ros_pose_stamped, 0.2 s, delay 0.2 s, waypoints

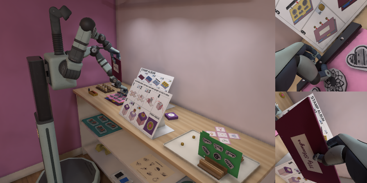R 425 -124 390, 1 -25 -97, 100 4 0, 0, tips 13 33 105, 18 45 105, 5 43 105, -11 40 102. L 591 69 25, 2 -1 -100, -99 -12 -2, 7, tips 14 -25 89, 15 -52 91, 5 -37 53, -9 -37 47. Base. Camera -218 -1464 690, 50 80 -34, 85 -53 0
right_pose: {position: {x: 0.4252, y: -0.1237, z: 0.3899}, orientation: {x: 0.688, y: 0.714, z: -0.088, w: 0.089}}
right_gripper: {position: 0.0000}
right_thumb: {thumb_x: 0.0130, thumb_y: 0.0333, thumb_z: 0.1046}
right_index: {index_x: 0.0177, index_y: 0.0445, index_z: 0.1053}
right_middle: {middle_x: 0.0045, middle_y: 0.0430, middle_z: 0.1048}
right_ring: {ring_x: -0.0107, ring_y: 0.0401, ring_z: 0.1017}
left_pose: {position: {x: 0.5905, y: 0.0688, z: 0.0251}, orientation: {x: -0.749, y: 0.663, z: -0.008, w: 0.003}}
left_gripper: {position: 0.0067}
left_thumb: {thumb_x: 0.0144, thumb_y: -0.0254, thumb_z: 0.0893}
left_index: {index_x: 0.0149, index_y: -0.0521, index_z: 0.0911}
left_middle: {middle_x: 0.0052, middle_y: -0.0374, middle_z: 0.0527}
left_ring: {ring_x: -0.0088, ring_y: -0.0365, ring_z: 0.0469}
base: {forward: 0.0000, left: 0.0000, turn_left: 0.000}

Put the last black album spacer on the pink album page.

right_pose: {position: {x: 0.4260, y: -0.1230, z: 0.3899}, orientation: {x: 0.688, y: 0.714, z: -0.089, w: 0.092}}
right_gripper: {position: 0.0003}
right_thumb: {thumb_x: 0.0123, thumb_y: 0.0639, thumb_z: 0.0884}
right_index: {index_x: 0.0156, index_y: 0.0224, index_z: 0.0926}
right_middle: {middle_x: 0.0044, middle_y: 0.0361, middle_z: 0.1010}
right_ring: {ring_x: -0.0090, ring_y: 0.0336, ring_z: 0.0980}
left_pose: {position: {x: 0.5900, y: 0.0688, z: 0.0226}, orientation: {x: -0.752, y: 0.659, z: -0.007, w: 0.003}}
left_gripper: {position: 0.0000}
left_thumb: {thumb_x: 0.0155, thumb_y: -0.0342, thumb_z: 0.0858}
left_index: {index_x: 0.0168, index_y: -0.0426, index_z: 0.0872}
left_middle: {middle_x: 0.0052, middle_y: -0.0374, middle_z: 0.0526}
left_ring: {ring_x: -0.0088, ring_y: -0.0356, ring_z: 0.0469}
base: {forward: 0.0002, left: 0.0002, turn_left: 0.000}
